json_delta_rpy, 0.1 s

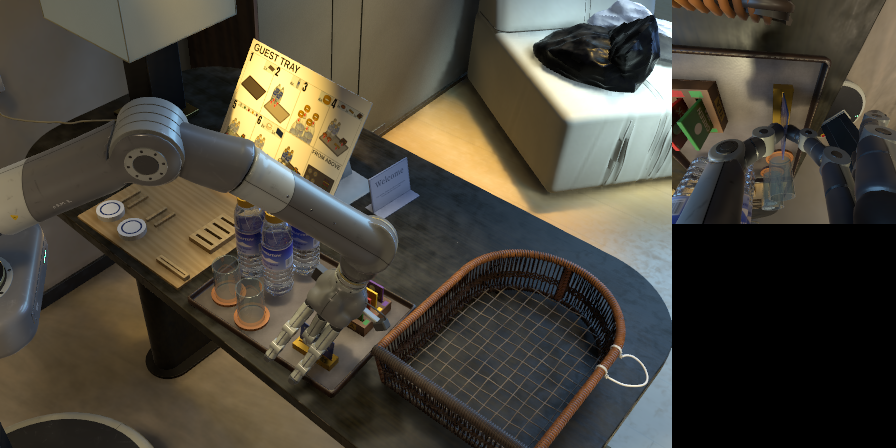R 647 -38 833, -28 16 -95, -72 -68 10, 0, tips 0 -12 176, 30 110 169, 0 9 178, -30 109 168. Base. Camera 486 -960 1934, 15 74 -66, 98 -18 2

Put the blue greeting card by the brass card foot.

{"arm": {"position": {"x": 0.8, "y": -0.7, "z": -1.9}}}
